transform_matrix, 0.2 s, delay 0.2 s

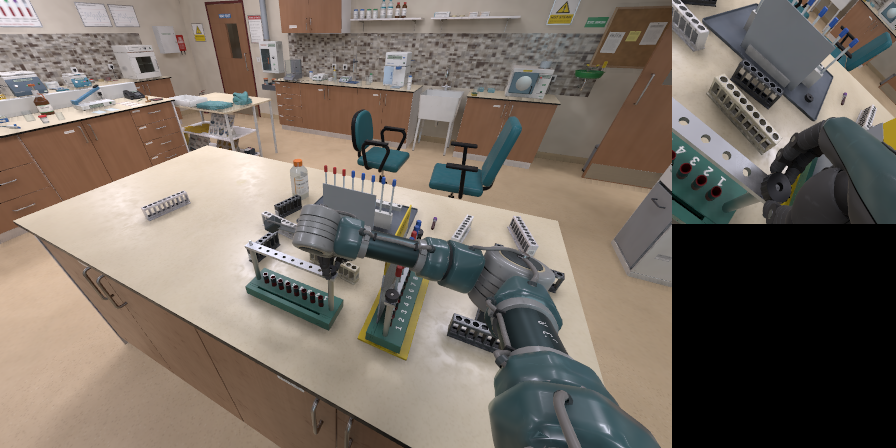R 547 -260 189, 0 0 -100, 66 -75 0, 22, tips 15 27 124, 24 65 126, 6 63 125, -10 43 56, -22 42 51. Base. Head -29 35. Camera 131 -47 657, 71 -39 -58, -48 -88 0
matrix: 0.753 0.658 0.005 0.547 0.658 -0.753 0.004 -0.260 0.007 0.000 -1.000 0.189; gripper: 0.022; thumb: 0.015 0.027 0.124; index: 0.024 0.065 0.126; middle: 0.006 0.063 0.125; ring: -0.010 0.043 0.056; little: -0.022 0.042 0.051
base: 0.000 0.000 0.000
head: -0.499 0.619

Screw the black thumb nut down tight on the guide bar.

matrix: 0.260 0.966 -0.003 0.547 0.966 -0.260 0.005 -0.260 0.004 -0.004 -1.000 0.188; gripper: 0.039; thumb: 0.015 0.018 0.124; index: 0.024 0.075 0.126; middle: 0.006 0.074 0.125; ring: -0.010 0.041 0.059; little: -0.021 0.040 0.053
head: -0.497 0.617
